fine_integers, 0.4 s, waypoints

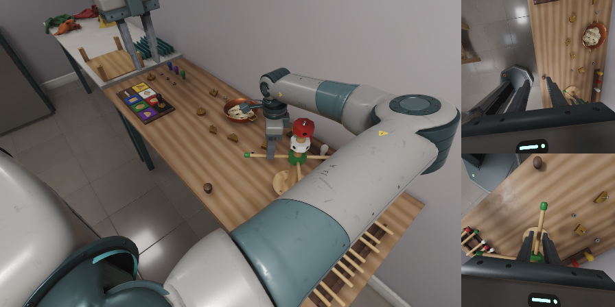R 641 -121 195, 0 -1 -100, 89 46 0, 24. L 521 212 498, 0 0 -100, 95 -31 0, 44. Base. Camera 113 -325 803, 56 39 -74, 52 -85 -5
64077,-12081,19470,16311,26800,-84,2380,52142,21170,49752,25381,18492,-75,4410,0,0,0

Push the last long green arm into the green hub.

58486,-18531,24397,8951,30053,-51,2380,52107,21130,49766,25380,18491,-70,4410,6,-20,-4
